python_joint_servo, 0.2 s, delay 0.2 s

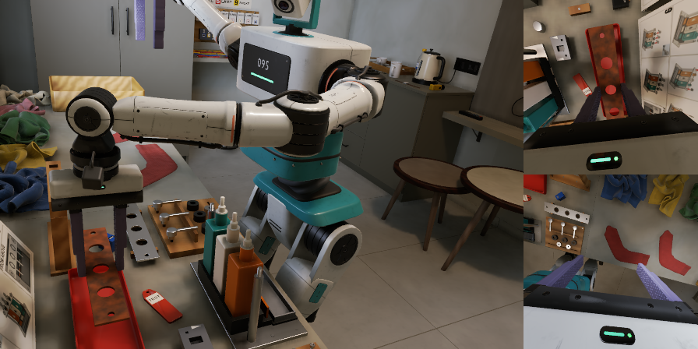R joints 148 57 -106 106 130 -113 53, 330 -282 1194, 0 0 -100, 0 -100 0, 128. L joints 90 30 -89 58 -91 90 -70, 604 260 912, 0 0 -100, 99 -13 0, 47. Torso joints 345. Base. Camera 745 886 1362, -53 -75 -40, -84 54 10
right.servo_j([2.585, 0.989, -1.855, 1.846, 2.269, -1.967, 0.921])
right.gripper.move(0.128)
left.servo_j([1.562, 0.532, -1.550, 1.013, -1.589, 1.578, -1.224])
left.gripper.move(0.047)
torso.move(0.345)
base.move(0.000, 0.000, 0.000)

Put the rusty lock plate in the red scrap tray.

left.servo_j([1.468, 0.524, -1.570, 0.996, -1.622, 1.474, -1.231])
left.gripper.move(0.038)
